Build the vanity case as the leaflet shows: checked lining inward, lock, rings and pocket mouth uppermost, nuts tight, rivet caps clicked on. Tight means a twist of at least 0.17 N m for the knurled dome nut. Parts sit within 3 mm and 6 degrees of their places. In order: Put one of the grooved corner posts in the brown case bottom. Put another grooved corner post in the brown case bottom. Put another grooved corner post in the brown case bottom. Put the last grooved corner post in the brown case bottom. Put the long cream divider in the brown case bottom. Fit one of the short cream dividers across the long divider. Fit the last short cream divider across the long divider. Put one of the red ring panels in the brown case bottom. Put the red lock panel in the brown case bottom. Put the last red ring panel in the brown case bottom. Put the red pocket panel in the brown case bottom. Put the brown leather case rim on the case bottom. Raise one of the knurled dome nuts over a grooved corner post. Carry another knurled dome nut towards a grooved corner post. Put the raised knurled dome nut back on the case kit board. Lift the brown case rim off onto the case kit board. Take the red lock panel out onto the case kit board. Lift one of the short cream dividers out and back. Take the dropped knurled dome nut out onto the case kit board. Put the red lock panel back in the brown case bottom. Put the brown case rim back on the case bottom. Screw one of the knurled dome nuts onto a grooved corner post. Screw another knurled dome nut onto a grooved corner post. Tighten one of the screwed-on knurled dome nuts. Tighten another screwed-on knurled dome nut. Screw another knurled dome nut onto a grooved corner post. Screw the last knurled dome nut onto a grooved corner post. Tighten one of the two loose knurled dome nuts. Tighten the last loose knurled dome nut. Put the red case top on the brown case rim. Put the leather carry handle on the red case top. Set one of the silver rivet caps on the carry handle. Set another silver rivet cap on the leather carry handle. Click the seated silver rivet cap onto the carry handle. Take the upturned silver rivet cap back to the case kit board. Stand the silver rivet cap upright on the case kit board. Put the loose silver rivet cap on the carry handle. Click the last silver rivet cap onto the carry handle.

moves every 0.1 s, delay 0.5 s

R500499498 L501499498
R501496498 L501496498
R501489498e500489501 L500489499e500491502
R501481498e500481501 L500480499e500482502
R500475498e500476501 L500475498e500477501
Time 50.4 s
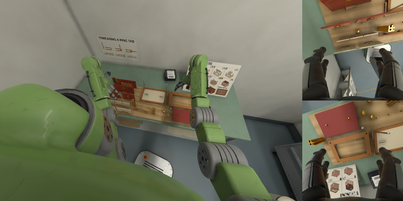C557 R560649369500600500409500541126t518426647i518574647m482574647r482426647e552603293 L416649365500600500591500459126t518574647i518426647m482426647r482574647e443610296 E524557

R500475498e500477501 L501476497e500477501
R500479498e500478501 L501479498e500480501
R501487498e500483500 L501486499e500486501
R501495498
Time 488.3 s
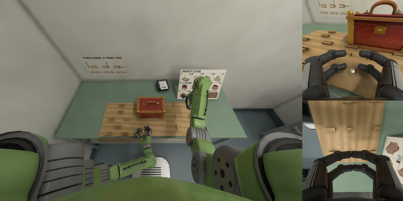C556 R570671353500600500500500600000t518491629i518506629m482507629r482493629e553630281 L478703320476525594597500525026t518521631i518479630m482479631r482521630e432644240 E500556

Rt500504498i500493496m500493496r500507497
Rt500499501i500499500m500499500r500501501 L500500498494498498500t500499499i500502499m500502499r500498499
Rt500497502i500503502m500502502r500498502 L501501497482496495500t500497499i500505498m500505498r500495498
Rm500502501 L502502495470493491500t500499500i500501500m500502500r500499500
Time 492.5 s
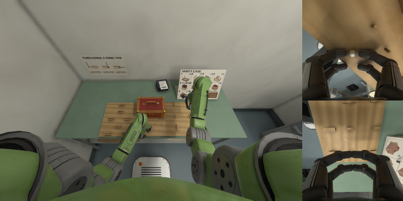C556 R570671353500600500500500600000t519492629i518505628m482506628r482494628e553630281 L482715313506600495564500577023t518519630i518480630m482480631r482520631e446643247 E500556

Rt500507496i500490494m500490493r500510493 Lt500497500i500505500m500505500r500495500
Rt500502499i500496498m500495498r500504498 Lt500497500i500505500m500505500r500495500
Rt500497501i500502501m500501501r500499501 Lt500501500i500501500m500505500r500495500
Rt500497501i500503501r500498501 Lm500505500r500495500
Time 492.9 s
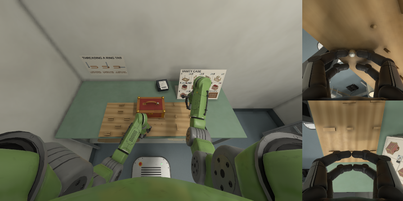C556 R570671353500600500500500600000t519492628i518505627m482506628r482494628e553630281 L482715313506600495564500577015t518515630i518484630m482486631r482514631e446643247 E500556

Lt500498499i500504498m500503498r500497498
Rt500501499i500498499m500497498r500503498 Lt500495498i500507497m500506495r500494495
Rt500507496i500490494m500490494r500511494 Lt500493497i500510495m500509493r500491493
Rt500512492i500483488m500484488r500517488 L499501498m500508494r500492494
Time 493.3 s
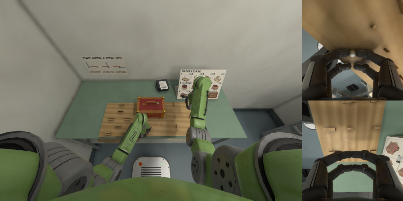C556 R570671353500600500500500600000t519493628i518504628m482506628r482494628e553630281 L482714313506600495564500577011t518513631i518487631m482491631r482509631e446643247 E500556

Rt500511493m500485489r500515489 Lt500493497i500511495m500509495r500491495
Rt500506497i500491494m500490493r500510493
Rt500501500i500497499m500495498r500504498
Rt500497502i500503502m500501501r500499501 Lt500495498i500508496m500507496r500493496
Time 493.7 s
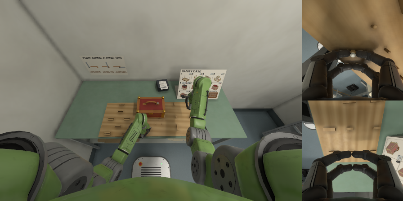C556 R570671353500600500500500600000t519491629i518506628m482506628r482493628e553630281 L482715313506600495564500577009t518513630i518488630m482494630r482506630e446643247 E500556

Lt500498499i500503499m500502499r500498499
Rr500499501 Lt500501500i500499500m500499500r500501500
Rt500502499i500497498m500497498r500503498 Lt500502500
Rt500508495i500489493m500490493r500510493 Lt500502500i500498500m500498500r500502500
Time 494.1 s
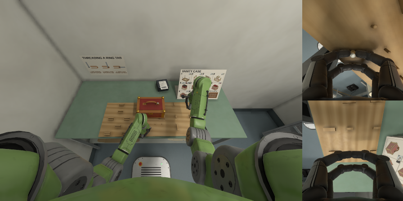C556 R570671353500600500500500600000t519493628i518504627m482506628r482494628e553630281 L482715313506600495564500577009t518512630i518488630m482494630r482506630e446643247 E500556

Rt500512492i500483488m500484488r500516488 Lt500503500i500497500m500498499r500502499
Rt500509494i500487491m500487491r500513491 Lt500506501i500494501m500493500r500507500
Rt500504498i500493496m500493496r500507496 Lt500507502i500493501m500491500r500509500
Rt499499501i500499500m500499500r500501500 Li500492502m500492501r500508501
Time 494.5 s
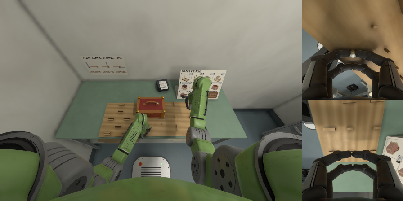C556 R570671353500600500500500600000t519491629i518507629m482507629r482493629e553630281 L482715313506600495564500577010t518513629i518487630m482493630r482507630e446643247 E500556

Rt499497502i500502502m500502501r500498501 Lt500505502i500493502
Li500494502
Rt500499500 Lt500504503
Rt500505497i500494496m500493496r500507496 L499500499
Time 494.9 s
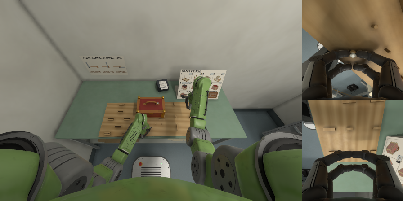C556 R570671353500600500500500600000t519493628i518504627m482506628r482494628e553630281 L482715313506600494564500577016t518516629i518485629m482489629r482511630e446643246 E500556

Rt500510493i500486490m500485491r500515491 Lt500499502i500499502
Rt500512493i500484488m500483489r500517489 Lt500498500i500501500m500501499r500499499
Rt500506497i500490494m500489494r500511494 L501501498t500495499i500506498m500505498r500495498
Rt500502499i500496498m500495497r500505497 L502501497t500493497i500509496m500508496r500492496
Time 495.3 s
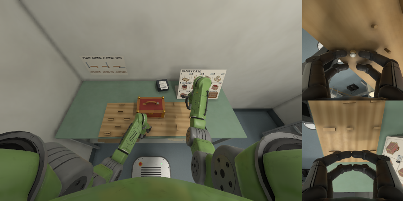C556 R570671353500600500500500600000t518491630i518506629m482508629r482492629e553630281 L482715313506600495564500577024t518520630i518480630m482483630r482517630e446643247 E500556

Rt500497502i500502502m500501501r500499501 Lt500494497i500509496m500508496r500492496
Ri500503501 L500501498t500501501i500500502m500496502r500504502
Lt500504502
Rt500502498i500498498m500497498r500503498 Lt500504503i500496504
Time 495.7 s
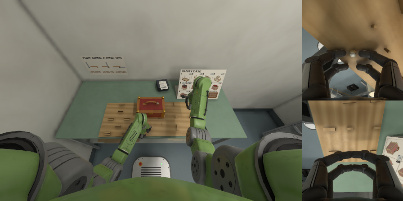C556 R570671353500600500500500600000t518493628i518504628m482506628r482494628e553630281 L482714313506600494564500577023t518519630i518479630m482484629r482516630e446643246 E500556

Rt500507495i500489493m500489493r500511493 Lt500504503i500496503
Rt500512492i500483488m500483488r500517488 Lt500498502i500500502m500502501r500497501
Rt501509495i500487492m500487491r500513491 Lt500495501i500504501m500505500r500495500
Rt501504498i500493496m500492495r500508495
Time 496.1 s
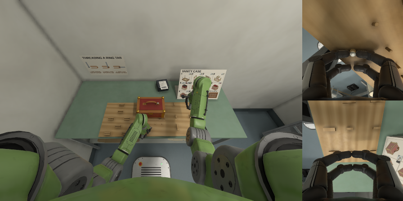C556 R570670353500600500500500600000t518491630i518507629m482507629r482493629e553630281 L483715312506600494565500576014t518515629i518485629m482486629r482514629e446643246 E500556

Rt500499501i500499500m500498499r500502499 Lt500496500i500505500m500505500r500495500
Rt500497502i500502502m500501501r500499501 Lt500502500i500499500m500505500r500495500
Ri500503501 Lm500505500r500495500
Rt500499500 Li500499500m500505500r500495500
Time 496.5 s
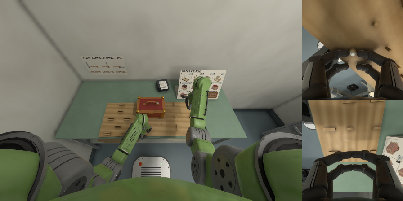C556 R570671353500600500500500600000t518493628i518504627m482506628r482494628e553630281 L483715312506600495565500576015t518515630i518484630m482484631r482516631e446643246 E500556

Rt500505497i500494496m500494496r500507496 Lm500505500r500495500
Rt500510493i500486490m500487490r500514490 Lt500499500i500503499m500502498r500497498
Rt500511493i500483489m500484488r500516488 Lt500496499i500507498m500505496r500494496
Rt500506496i500490494m500490493r500510493 Lt500494498i500510496m500508493r500491493
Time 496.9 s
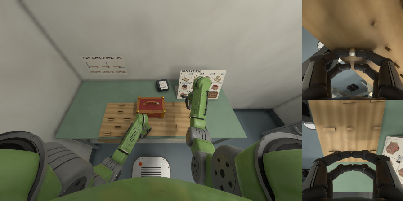C556 R570671353500600500500500600000t519491630i518506629m482507629r482493629e553630281 L483715312506600495565500576011t518513630i518486630m482491631r482509631e446643246 E500556

Rt500501499i500496498m500495497r500504497 Lr500492494
Rt500497502i500502502m500502502r500497502 Lt500493497i500509496m500509495r500491495
Ri500503501m500503501r500497501
Rt500498501
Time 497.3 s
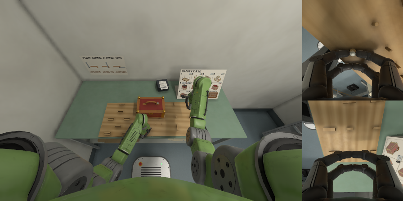C556 R570671353500600500500500600000t519493628i518504627m482506628r482494628e553630281 L483715312506600494565500576011t518513629i518487629m482493630r482506630e446643246 E500556

Rt500502498i500497498m500497498r500503498 L499498499
Rt500508495i500489493m500489493r500511493 L499485500499498500500
Rt500512492i500483488m500483488r500517488 L499471503500493500500t500495498i500508496m500508496r500493496
Rt500509495i500487492m500487492r500513492 L498465510500478500500t500496499i500507497m500507497
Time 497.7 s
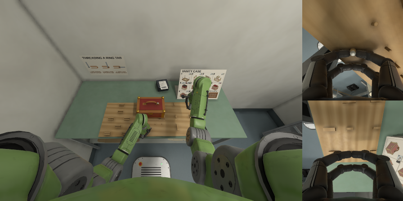C556 R570671353500600500500500600000t519491629i518506629m482507629r482492629e553630281 L483715312506600494565500576008t518512629i518488629m482494629r482505630e446643246 E500556

Rt500504498i500493496m500494497r500507497 L497466516500462500500t500495498i500508496m500508496
Rt500499501i500499500m500500501r500501501 L496468522500453500500t500494497i500509495m500509495r500492495
Rt500497502i500503502m500503502r500498502 L496471523499451500500i500510495r500491495
Ri500503501r500498501 L496473523499450500500t500493497i500511495m500510495
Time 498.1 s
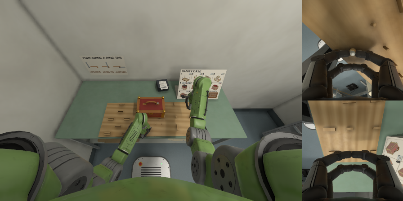C556 R570671353500600500500500600000t519493628i518504627m482505627r482494627e553630281 L483709313507600495561500579008t518512629i518487630m482494629r482505630e446643246 E500556

L497473523500450500500
Rt500505497i500493496m500493496r500506496 L497474522500451501500r500490494
Rt500510493i500486490m500486490r500514490 L497475521500453501500
Rt500512492i500483488m500483488r500517488 L497479518500460500500
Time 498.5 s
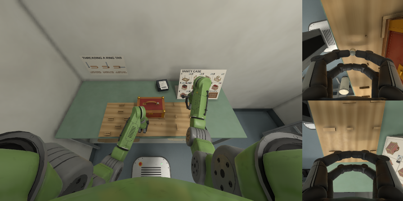C556 R570670353500600500500500600000t519491629i518505628m482507629r482493629e553630281 L481695321509600499503500600008t518512630i518487630m482494630r482505630e448642250 E500556

Rt500506496i500490494m500490494r500511494 L497484515500467500500
Rt500501499i500496498m500496498r500504498 L497487515500467500500
Rt500497502i500502502m500502502r500498502 L497488516500463500500
Rr500497501 L497488519500457500500
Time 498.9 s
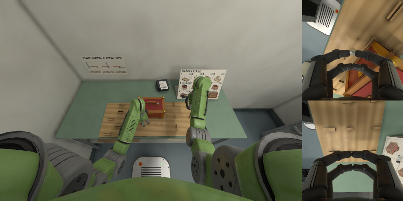C556 R570671353500600500500500600000t519493628i518504628m482506628r482494628e553630281 L480684331507600505436500577008t518511630i518487630m482494630r482506630e450641257 E500556

Ri500503501m500502501 L497489522500453500500
Rt500502498i500498498m500498498r500502498 L497489523500451500500
Rt500507495i500490493m500490493r500511493 L497489523500450500500
Rt500512492i500483488m500483488r500517488 L496489523500450500500
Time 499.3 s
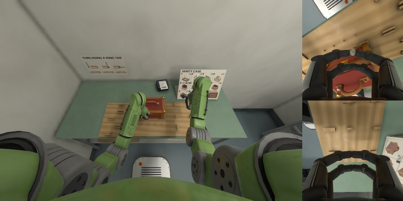C556 R570671353500600500500500600000t519492628i518504628m482506628r482494628e553630281 L479678339503600508406500534008t518511630i518487630m482494630r482506630e452639264 E500556

Rt500509495i500487492m500487492r500513492 L496489523500450500500
Rt500504498i500493496m500492496r500508496 L496489522500451500500
Rt500499501i500499500m500498500r500502500 L496490521501454501500
Rt500497501i500503501m500501501r500499501 L497492517501462501500
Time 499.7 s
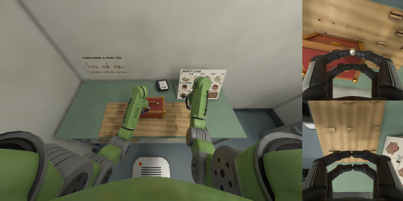C556 R570671353500600500500500600000t519492628i518505628m482506628r482494628e553630281 L478674348497600508407500464008t518511630i518487630m482494630r482506630e456636274 E500556

Rt500497501i500503501 L498496513501469500500
Ri500502501 L497506512501472499500
Rt500505498i500493497m500494496r500507496 L497515511500475500500
Rt500511494i500486491m500487491r500514491 L498520506500484500500
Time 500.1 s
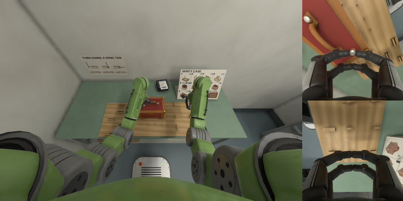C556 R570671353500600500500500600000t519493628i518504628m482506628r482494628e553630281 L476670358492600504453500412008t518511630i518487630m482494630r482506630e459631286 E500556

Rt500512493i500483489m500484489r500516489 L499519501
Rt500509494i500488491m500487491r500513491 L499512499
Rt499504498i500493496m500492496r500507496 Lt500495497i500510495m500508495r500491495
Rt499499501i500499500m500498500r500501500 Lt500497498i500506497m500505497r500494497
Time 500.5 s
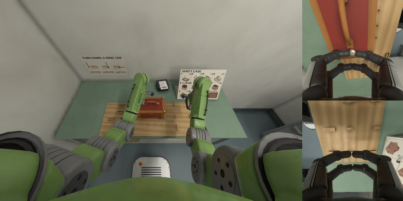C556 R570670353500600500500500600000t519491629i518506628m482507629r482493629e553630281 L475672364491600500495500400008t518511630i518487630m482494630r482506630e460629292 E500556

Rt500497501i500502501m500501501r500498501 L500499498501500499500m500504498r500496498
Ri500503501
Rm500501500r500499500 L499500499i500505498
Rt500505497i500494496m500494496r500507496
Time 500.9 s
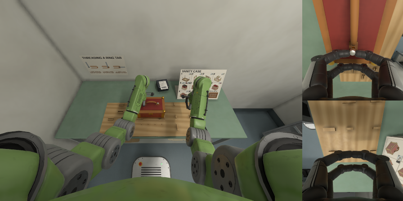C556 R570671353500600500500500600000t519493628i518504628m482506628r482494628e553630280 L475678365491600500500500400008t518511630i518487630m482494630r482506630e459629292 E500556

Rt500510494i500486490m500486490r500514490
Rt500512493i500483489m500484489r500517489 L499500499500500498500
Rt500508495i500488492m500487491r500513491 L499502499500499496500
Rt500503498i500493496m500494496r500507496 L498504499500499495500
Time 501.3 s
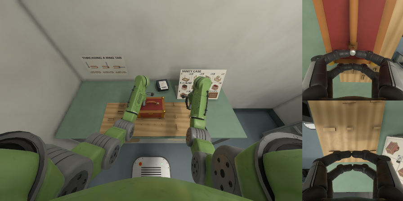C556 R570671353500600500500500600000t519491629i518507629m482507629r482492629e553630281 L475678365491600501500501400008t518512630i518487631m482494630r482506630e459630291 E500556

Rt500499501i500499500m500499500r500501500 L498504499500500495500
Rt500497502i500503502m500503502r500497502 L498502499500500497500
Rt500497501i500503501 L499500498
L500501498
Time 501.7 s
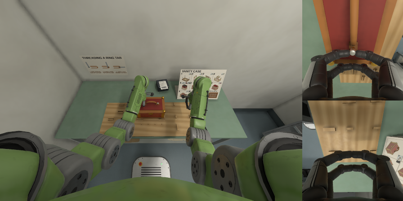C556 R570671353500600500500500600000t519494628i518504628m482505627r482494627e553630281 L475678365494600500500500400009t518512630i518487631m482494630r482506630e458630291 E500556

Rt499505497i500493496m500493496r500507496 L500503498
Rt499510494i500486491m500486491r500515491 L500505499
Rt500512493i500483489m500483488r500517488 L499505499
Rt500508495i500488492m500487491r500513491
